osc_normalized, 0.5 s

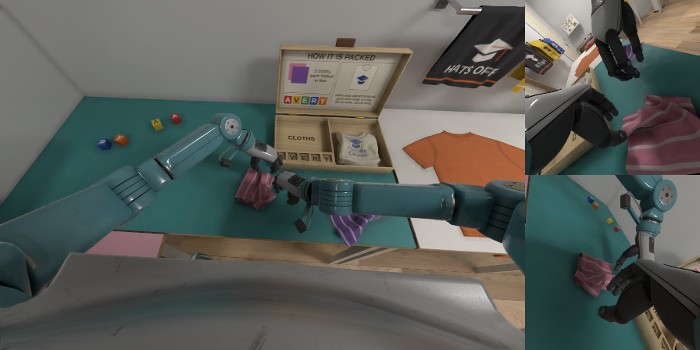R 365 -49 861, 5 4 -100, 76 64 7, 33, tips 15 23 124, 21 71 126, 4 71 126. L 468 12 837, 0 -3 -100, -3 100 -3, 31, tips 15 -24 124, 21 -70 125, 4 -70 125. Base. Head 3 60. Camera 112 4 1418, 50 3 -87, 6 -100 0

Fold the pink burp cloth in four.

[0.000, 0.000, 0.000, 0.000, 0.000, 0.000, 0.31, 0.000, 0.000, 0.000, 0.000, 0.000, 0.000, 0.000, 0.000, 0.000, -0.023, -0.019, -0.166, 0.001, -0.003, -0.092, 0.35, 0.000, 0.000, 0.000, 0.000, 0.000, 0.000, 0.000, 0.000, 0.000, 0.000, 0.000, 0.000, 0.000, 0.000]
